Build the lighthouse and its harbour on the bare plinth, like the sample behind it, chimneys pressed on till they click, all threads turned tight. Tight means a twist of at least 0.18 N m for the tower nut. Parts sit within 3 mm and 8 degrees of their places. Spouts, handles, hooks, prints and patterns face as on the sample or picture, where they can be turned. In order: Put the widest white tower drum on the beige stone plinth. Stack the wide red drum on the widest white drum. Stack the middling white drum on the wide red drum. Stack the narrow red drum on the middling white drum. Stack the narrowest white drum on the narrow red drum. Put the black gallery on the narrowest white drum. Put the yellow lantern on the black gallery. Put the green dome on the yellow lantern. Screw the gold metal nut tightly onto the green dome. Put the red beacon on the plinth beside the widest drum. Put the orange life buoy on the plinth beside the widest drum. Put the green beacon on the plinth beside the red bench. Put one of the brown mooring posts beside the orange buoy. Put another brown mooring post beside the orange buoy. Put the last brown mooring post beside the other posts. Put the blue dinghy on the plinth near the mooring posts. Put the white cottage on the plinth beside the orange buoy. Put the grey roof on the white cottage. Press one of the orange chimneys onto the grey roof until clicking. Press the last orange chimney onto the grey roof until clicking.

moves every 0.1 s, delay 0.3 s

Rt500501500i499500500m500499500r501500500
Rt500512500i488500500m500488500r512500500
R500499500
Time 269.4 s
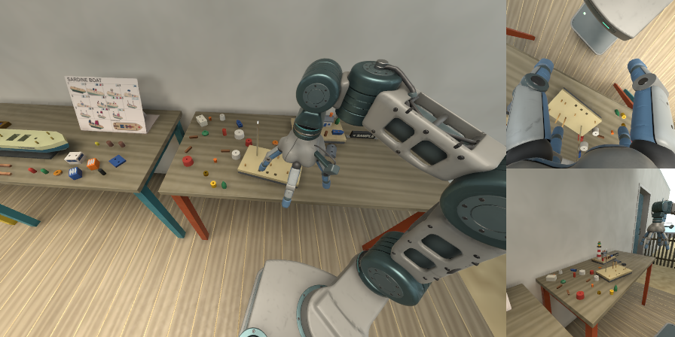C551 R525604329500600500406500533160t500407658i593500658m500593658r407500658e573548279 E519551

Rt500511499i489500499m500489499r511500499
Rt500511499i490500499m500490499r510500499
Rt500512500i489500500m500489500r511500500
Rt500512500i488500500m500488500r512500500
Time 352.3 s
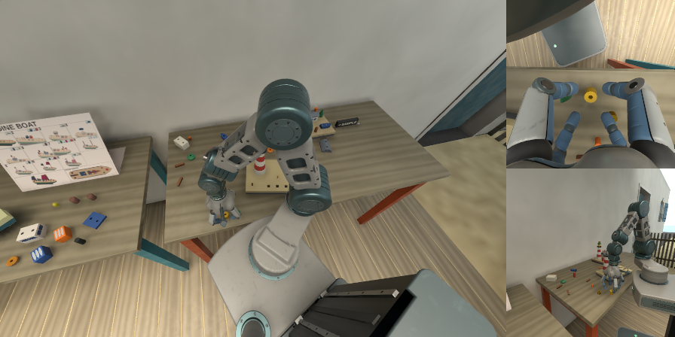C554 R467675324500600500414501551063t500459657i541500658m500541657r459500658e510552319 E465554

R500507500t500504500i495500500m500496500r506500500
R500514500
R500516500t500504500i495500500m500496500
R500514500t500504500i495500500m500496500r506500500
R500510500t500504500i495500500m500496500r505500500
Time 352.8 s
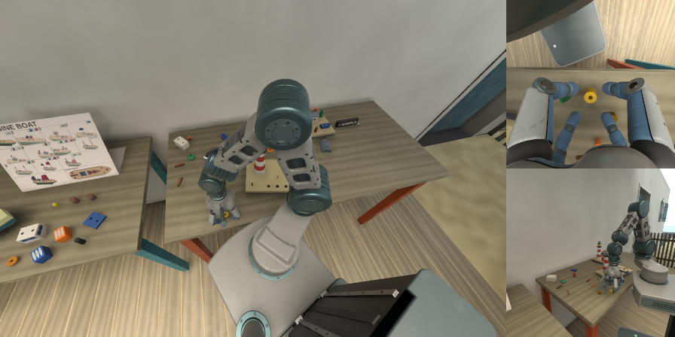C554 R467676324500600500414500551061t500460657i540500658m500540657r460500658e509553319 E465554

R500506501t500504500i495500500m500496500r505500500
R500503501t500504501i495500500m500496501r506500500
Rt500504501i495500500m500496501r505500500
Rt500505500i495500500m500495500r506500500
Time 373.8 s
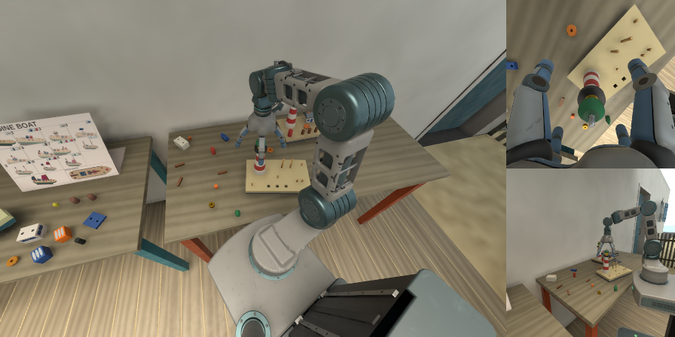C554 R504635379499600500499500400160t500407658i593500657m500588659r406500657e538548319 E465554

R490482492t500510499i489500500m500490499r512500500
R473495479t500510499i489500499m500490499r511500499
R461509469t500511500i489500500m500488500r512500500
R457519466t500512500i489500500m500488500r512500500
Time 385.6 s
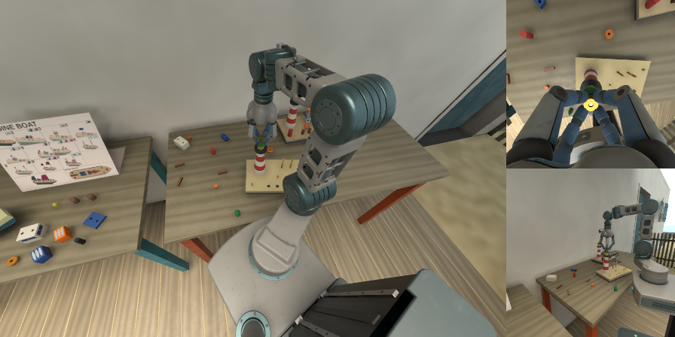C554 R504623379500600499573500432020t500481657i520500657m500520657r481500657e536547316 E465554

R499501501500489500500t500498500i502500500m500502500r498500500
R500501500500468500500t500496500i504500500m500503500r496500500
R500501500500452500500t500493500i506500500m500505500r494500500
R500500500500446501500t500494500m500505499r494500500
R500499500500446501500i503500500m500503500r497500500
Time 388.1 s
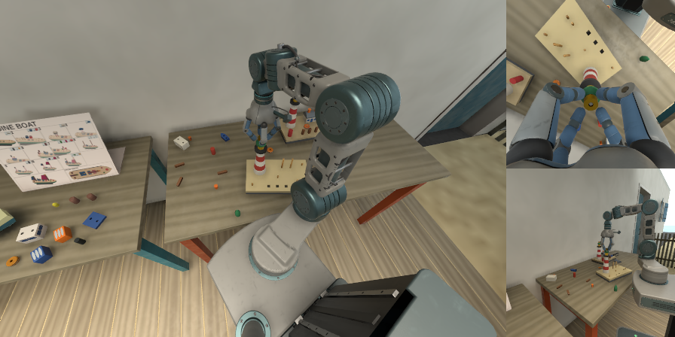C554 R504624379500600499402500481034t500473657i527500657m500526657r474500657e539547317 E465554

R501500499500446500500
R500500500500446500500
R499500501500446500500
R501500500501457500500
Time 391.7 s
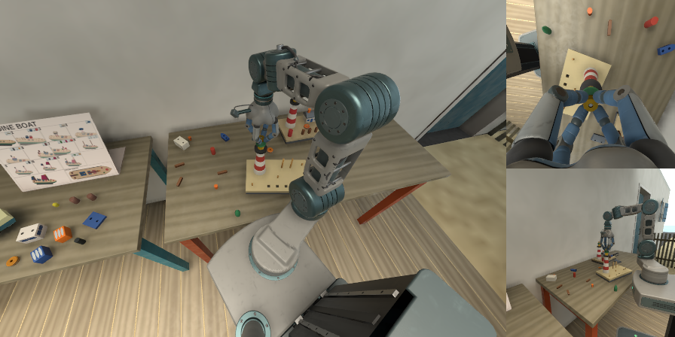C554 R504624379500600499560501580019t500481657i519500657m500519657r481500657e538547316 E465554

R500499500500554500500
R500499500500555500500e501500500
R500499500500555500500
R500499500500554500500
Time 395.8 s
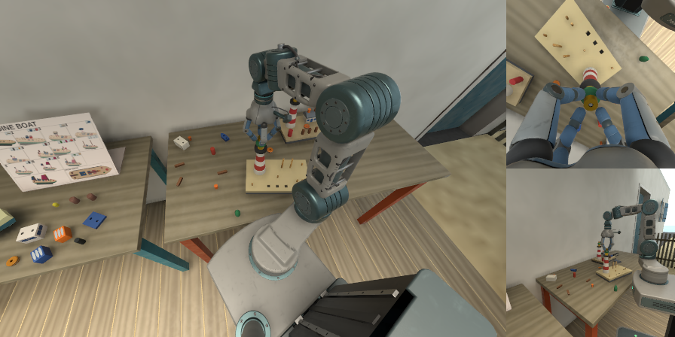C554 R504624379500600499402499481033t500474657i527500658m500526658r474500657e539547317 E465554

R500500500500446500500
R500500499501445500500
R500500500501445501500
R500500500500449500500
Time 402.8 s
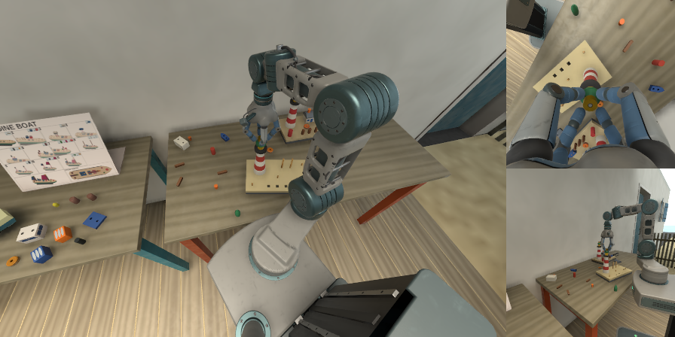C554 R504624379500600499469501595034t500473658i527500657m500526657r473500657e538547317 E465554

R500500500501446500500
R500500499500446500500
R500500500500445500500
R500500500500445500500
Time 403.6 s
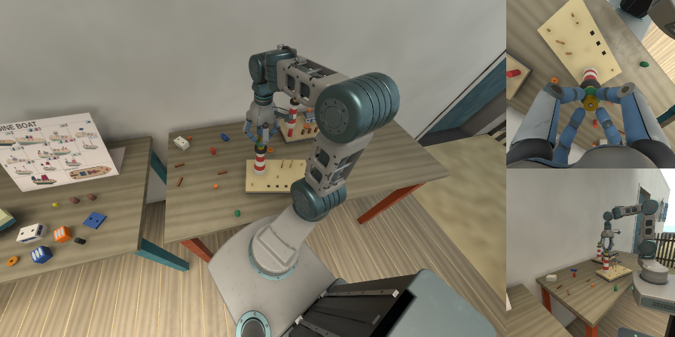C554 R504624379500600499404499472034t500473658i527500657m500526657r473500657e538547317 E465554

R500500500500446500500e504502501
R500500499500446500500
R500500499500449501500
R499500501501468501500
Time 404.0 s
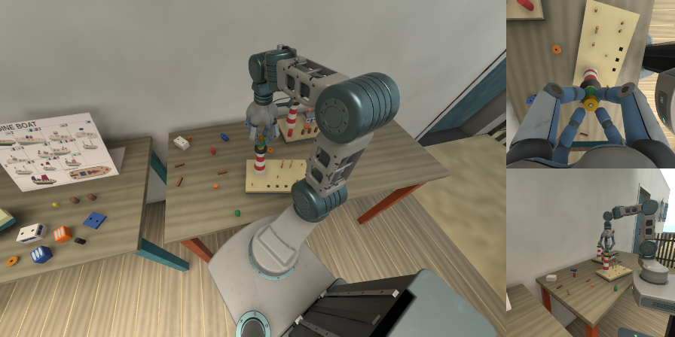C554 R504624379500600499456499410034t500473658i527500657m500526657r473500657e539547317 E465554

hold
R501499499500499500500
R500500500
Rt500505500i495500500m500496500r504500500
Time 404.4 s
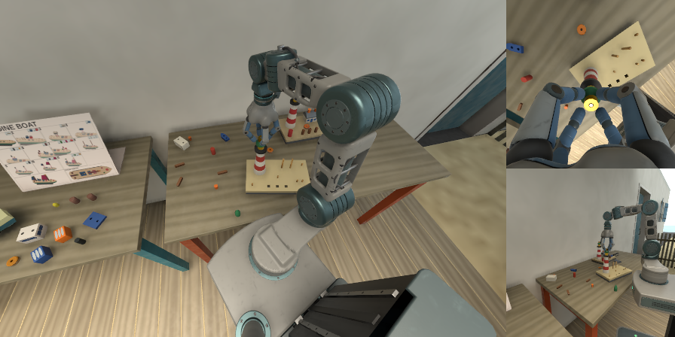C554 R504625379499600500523500403034t500473658i527500657m500526657r473500657e540548317 E465554

hold
Rt500506499m500496500r504500500
Rt500506499i495500500m500496500r504500500
R500500500500504500500t500505500i495500500m500496500r504500500
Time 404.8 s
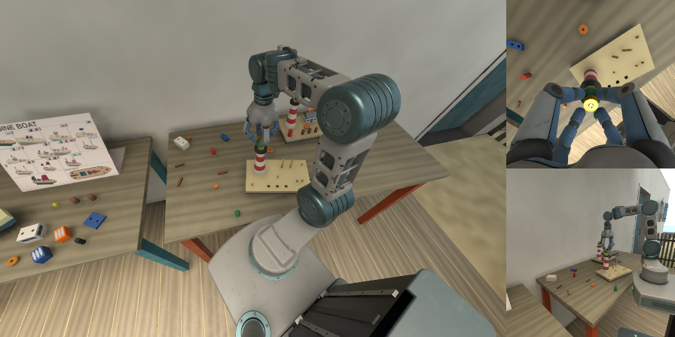C554 R504625379500600499523499403032t500474658i526500657m500526657r474500657e540548317 E465554

R500500500500523500500t500499500i495500500m500496500r504500500
R500500499500543500500i501500500m500501500r504500500
R500500499500552500500t500504498i496500498m500496498r503500498
R500500500499554500500t500509497i490500495m500491496r508500496
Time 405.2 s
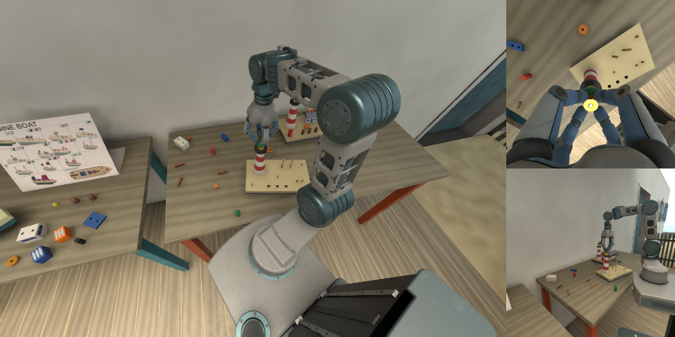C554 R504625379499600499520500402022t500481658i521500658m500521657r479500657e539548317 E465554

R500500501499555500500t500512495i484500492m500485493r513500493
R500500500500555499500t500511495i484500492r514500493
R500500500500555499500
R500500500499554500500m500486493
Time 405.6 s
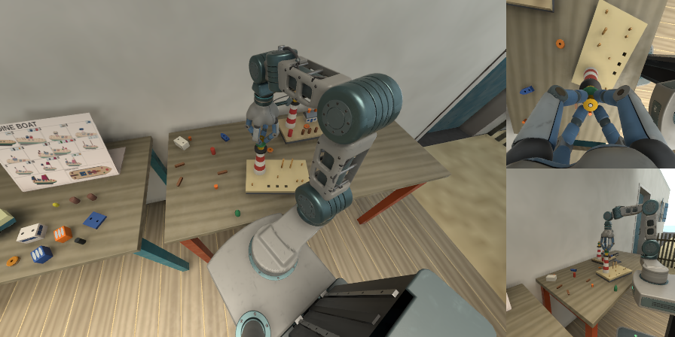C554 R504625379499600500451499413020t500480657i520500658m500520657r480500657e539547317 E465554

R500499500499554500500
R500499500500555500500
R500500500500555500500e502501500
R500500500500554500500
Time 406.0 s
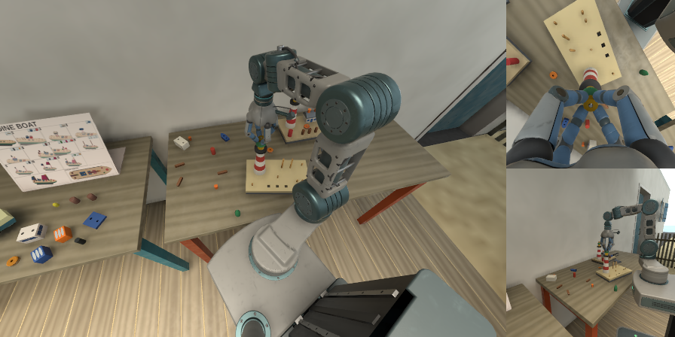C554 R504625379500600499403499476019t500481657i519500657m500519657r481500657e539547317 E465554

R500499500500554500500
R500500500499555500500
R500500500499555500500
R500500500500555500500
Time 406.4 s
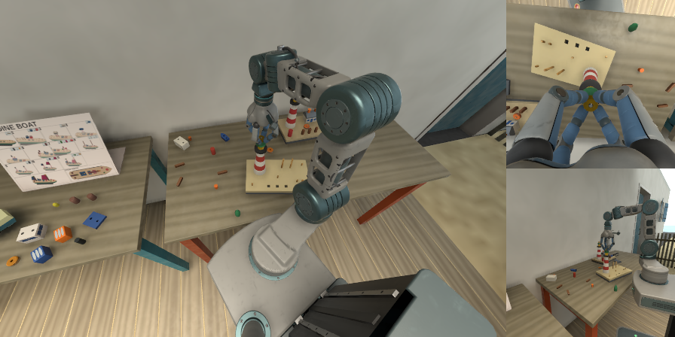C554 R504625379500600500416500555019t500481657i519500657m500519657r481500657e539547317 E465554

R500500500500554500500
R500499500500554500500
R500500500500555500500e501501501
R500500500500555500500
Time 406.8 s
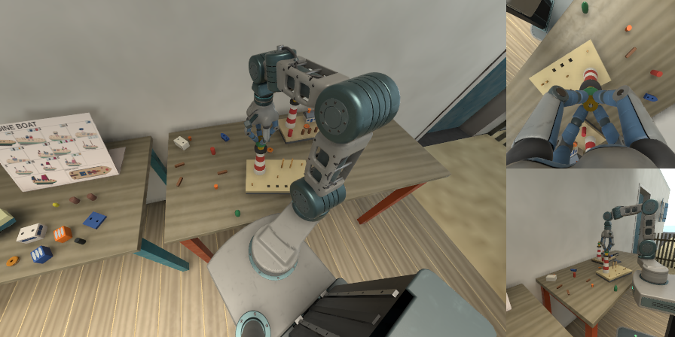C554 R504625379500600500484500599019t500481657i519500657m500519657r481500657e538547316 E465554

R500499500500554500500
R500500500499555500500
R500500500500555500500
R500500500500554500500
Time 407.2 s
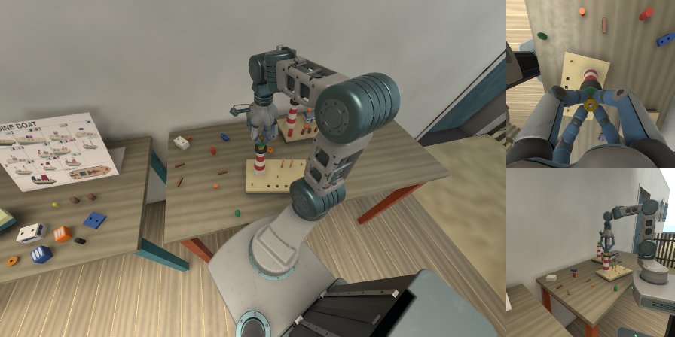C554 R504625379500600500561500579019t500481657i519500657m500519657r481500657e538547317 E465554

R500500500500554500500
R500500500500555500500
R500500500500555500500e500500501
R500500500500551500500
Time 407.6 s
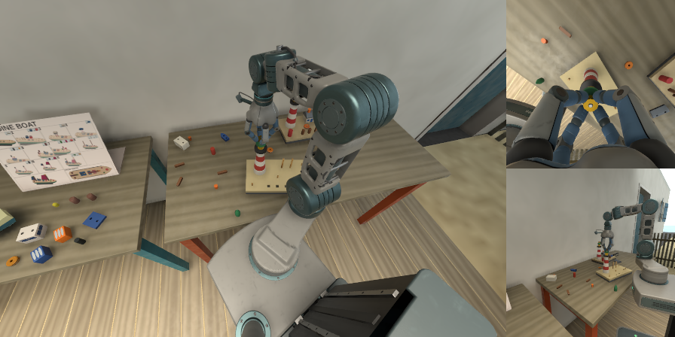C554 R504625379499600499600501499019t500481657i519500657m500519657r481500657e537547316 E465554

R500499500500532500500
hold
Rt500509497i487499494m501489495r511499495
R500500500500500500500t500507497i489499495m501491496r509499496
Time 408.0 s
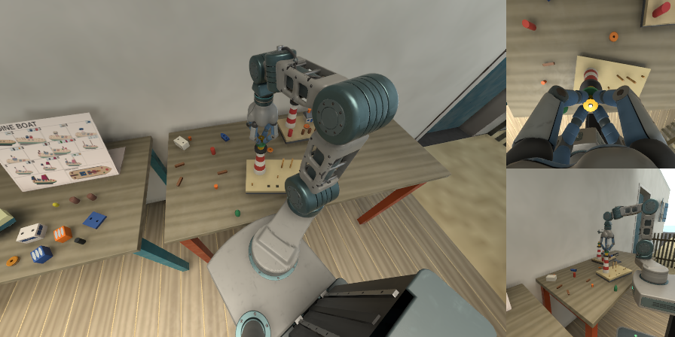C554 R504625379499600500576501435019t500481657i519500657m500519657r481500657e537547316 E465554

Ri489499495m501491496r509499496
Ri489499495m501491496r509499496
Rt500506498i492499497m501493497r507499497
Rt500502499i497500499m500498499r502500499
R500500500500496500500t500499500i501500500m500501500r499500500
R500500500500477500500t500497500i503500500m500503500r497500500
R500500500500457500500t500495500i505500500m500505500r495500500
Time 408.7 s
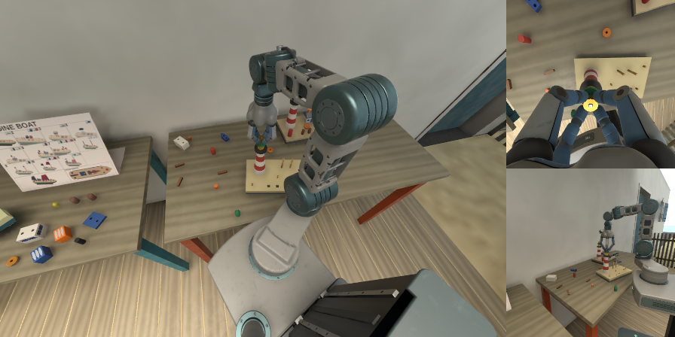C554 R504625379499600500569500428019t500481657i519500657m500519657r481500657e537547315 E465554

R500500500500448500500t500493500i506500500m500506500r494500500
R500500500500446500500t500496500m500504500r496500500
R500500500500446500500
R500500500500446500500i501500500
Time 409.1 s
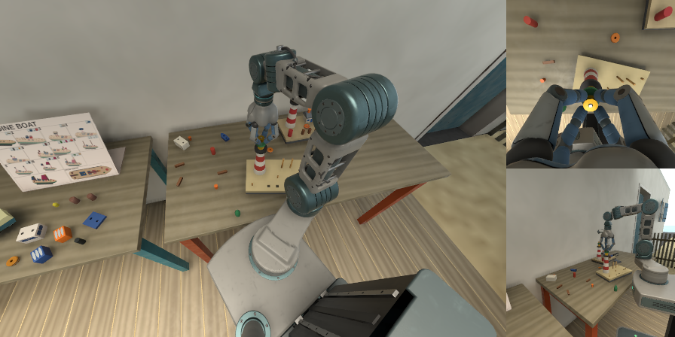C554 R504625379499600500589500454026t500478658i522500658m500522657r478500657e537547316 E465554

R500500500500446500500
R500500500500446501500
R499500500500446501500
R500499500500446500500
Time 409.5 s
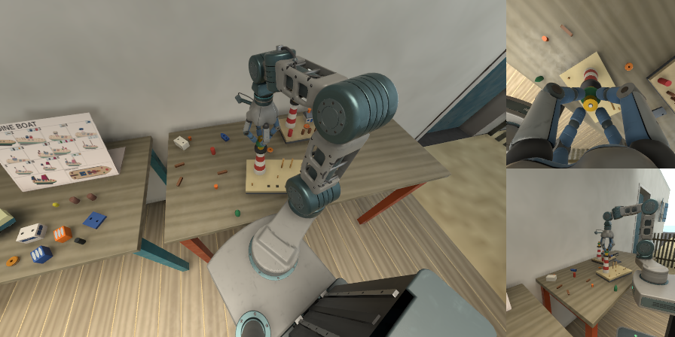C554 R504625379500600499594500533034t500474658i527500658m500526657r474500657e537547316 E465554

R500500500501446500500
R500500500500446500500
R500500500500445500500
R500500500500445500500
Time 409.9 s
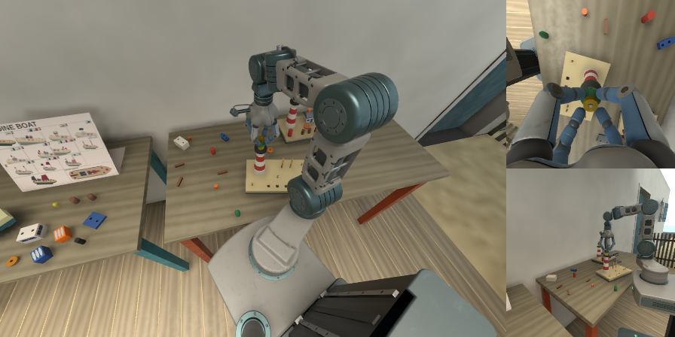C554 R504625379500600499531501595034t500474658i527500658m500526657r474500657e538547316 E465554

R500500500500446500500
R500500500500446500500
R499500500500446500500
R500500500500446500500
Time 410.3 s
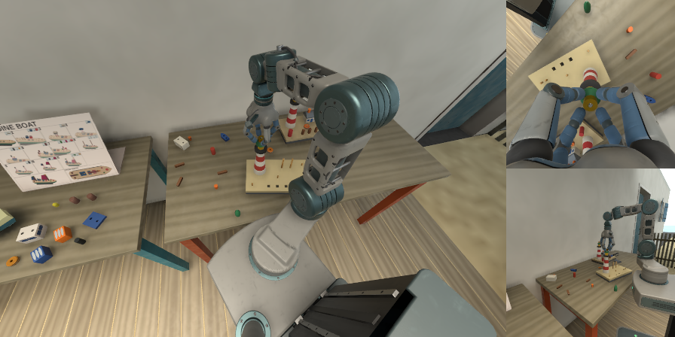C554 R504625379500600499461500592034t500474658i527500658m500526657r474500657e538547316 E465554

R500500500500446501500
R500500500500446501500
R500500500501446500500
R500500500501446500500e504502501
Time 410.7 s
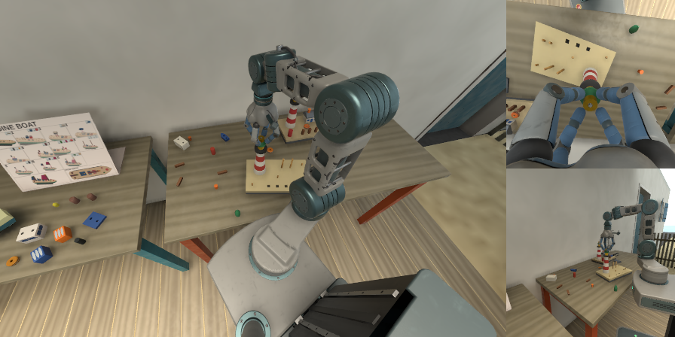C554 R504625379500600499403500525034t500474658i527500658m500526657r474500657e538547317 E465554

R500500499500446500500
R501500499500446500500
R499500501501446500500
R499500500501446500500
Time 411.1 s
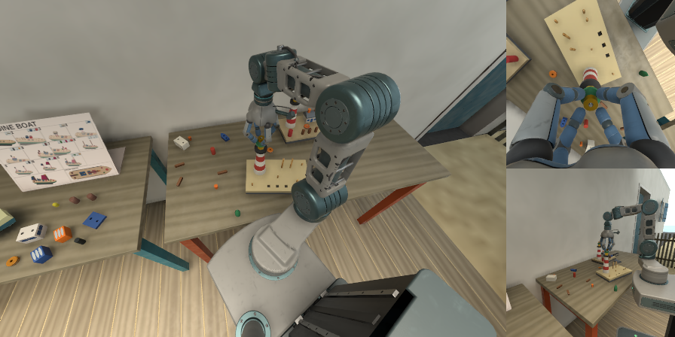C554 R504625379500600499416499446034t500474658i527500658m500526657r474500657e539548317 E465554

R500499499500446501500
R500500500500450500500
R500500501500468500500
R500500500
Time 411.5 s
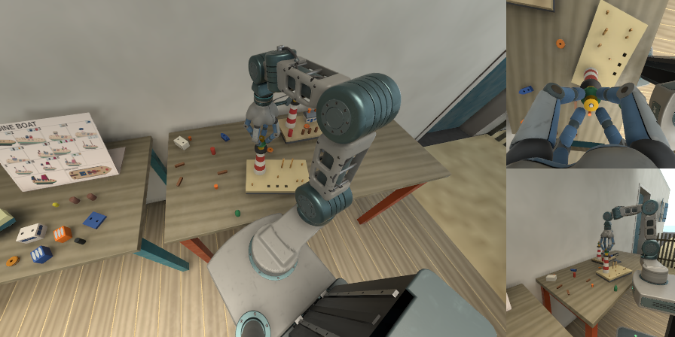C554 R504625379500600500471500404034t500474658i527500658m500526657r474500657e539547317 E465554

hold
hold
Rt500506499i494500499m500496500r504500500
Rt500506499
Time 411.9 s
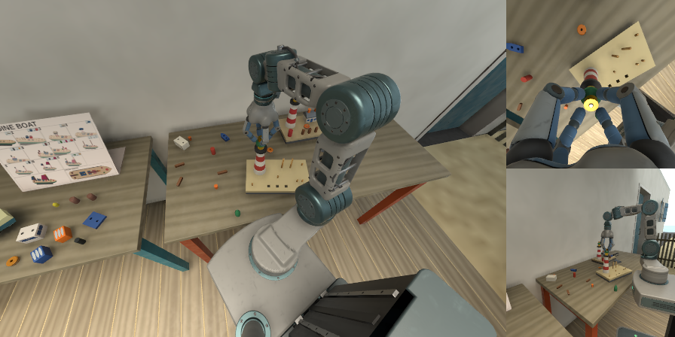C554 R504625379500600499520499402034t500474658i527500658m500526657r474500657e539548317 E465554

Rt500505500i494500500m500496500r504500500
R500500500500504500500t500504500i496500500m500496500r504500500
R500500500500523500500t500504500i496500500m500496500r504500500
R500500500500542500500t500499500i500500499m500496500r504500500
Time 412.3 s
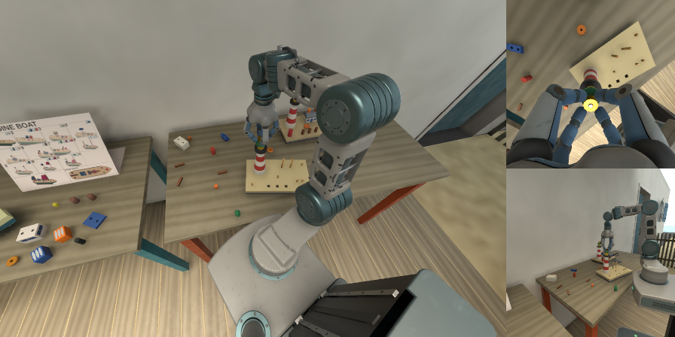C554 R504625379500600499519499402026t500479657i522500657m500523657r477500657e539548317 E465554

R500500499500552500500t500501500i499500500m500499500r501500500
R500500499500554500500t500504498i493500497m500494497r505500497
R500500500499554499500t500509496i487500494m500489494r511500494
R500500500499554499500t500511494i484500492m500486492r515500492
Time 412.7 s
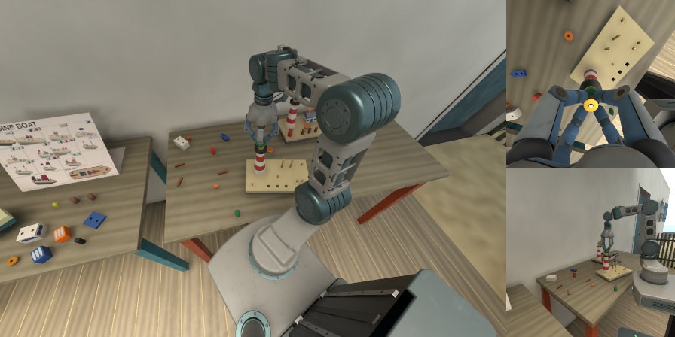C554 R504625379499600500477499403022t500480658i521500658m500521658r480500658e539547317 E465554

R500500500500554500500m500486493r514500493
R500499500500554500500m500487494e503501501
R500499500500554500500t500510496
R500499500500554500500
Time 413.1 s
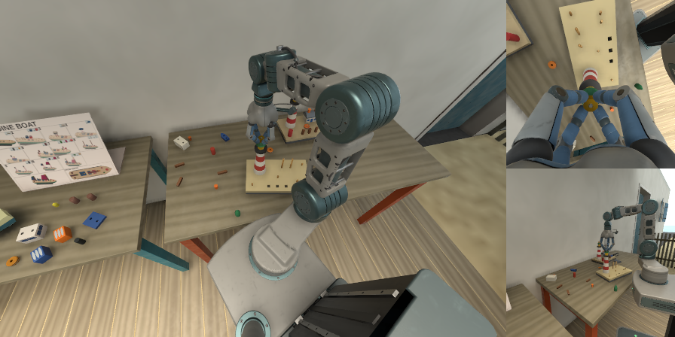C554 R504625379500600499413500450019t500481657i519500657m500519657r481500657e539547317 E465554

R499500500499554500500
R500499500500554500500
R500499500500554500500
R500500500500554500500
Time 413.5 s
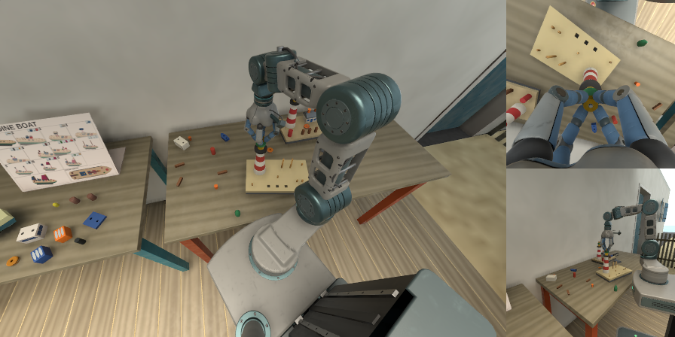C554 R504625379500600499408500538019t500481657i519500657m500519657r481500657e539547317 E465554

R500500500500554500500
R500499500500554500500
R500500500499554500500
R500500500499554500500
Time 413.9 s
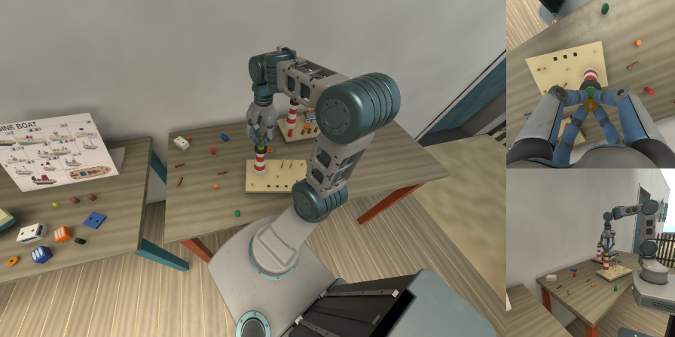C554 R504625379500600500455500589019t500481657i519500657m500519657r481500657e539547317 E465554

R500499500500554500500
R500500500500555500500e502501500
R500500500500555500500
R500499500500554500500
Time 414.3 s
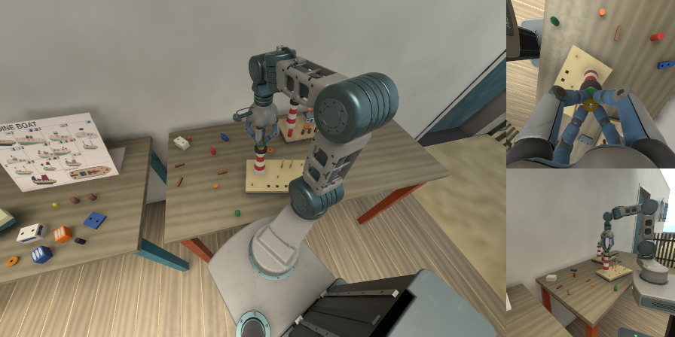C554 R504625379500600499543501590019t500481657i519500657m500519657r481500657e538547316 E465554

R500500500500554500500
R500500500500554500500t500508496i488499495m500489495r511499495
R500500500500555500500t500507497i489499496m500490496r509499496
R500500500499552500500t500508496i487499494m501489494r511499495
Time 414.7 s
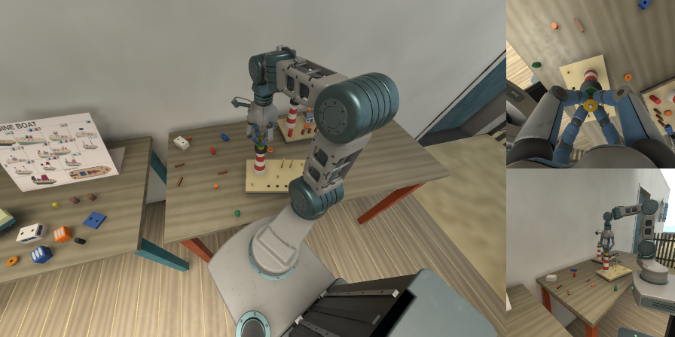C554 R504625379500600499592501540019t500481657i519500657m500519657r481500657e538547316 E465554

R500500500500491500500t500509496i486499494m501488494r512499495
Ri486499493m501486493r513499494
Ri487499493r513499494
Ri487499494r513499494
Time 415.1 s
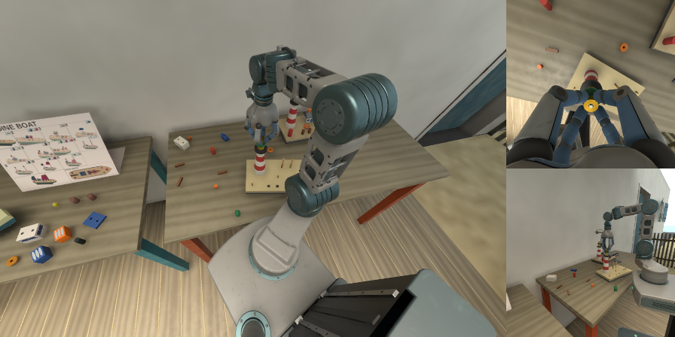C554 R504625379499600499597501474021t500481657i520500658m500521657r480500657e537547316 E465554

Ri487499494r513499494
R500500500500501500500t500511494i483499491m500483491r517499491
R500500500500507500500t500518490i473499483m500472484r527499484
R500500500500513500500t500522487i467499478m500467479r533499479
R501500500500510500500t500520489i470499481m500470481r530499481
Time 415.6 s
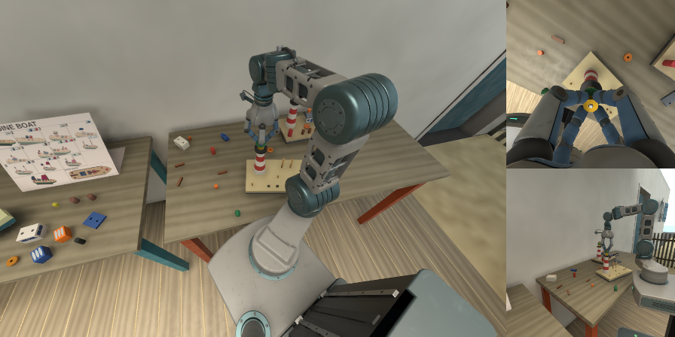C554 R504625379499600500600501498019t500482657i519500657m500520657r480500657e537547316 E465554

Rt500522487i467499478m500467478r533499478
Ri467499478r533499478
Ri467499478r533499478
Rt500517491i475499485m500474485r525499485
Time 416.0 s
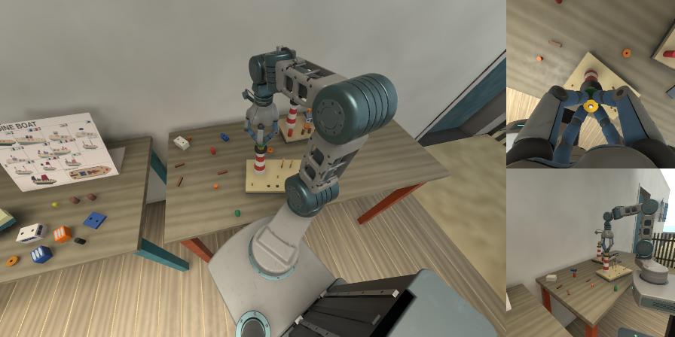C554 R504625379499600500599501486018t500482656i518500657m500520657r481500657e537547316 E465554

Rt500506498i491500496m500491496r509500496
Rt500499500i501500500m500501500r499500500
Rt500497500i503500500m500503500r497500500
R500500500t500495500i505500500m500505500r495500500
Rt500486500i515500500m500514500r486500500
Rt500485500i514500500m500512500r488500500
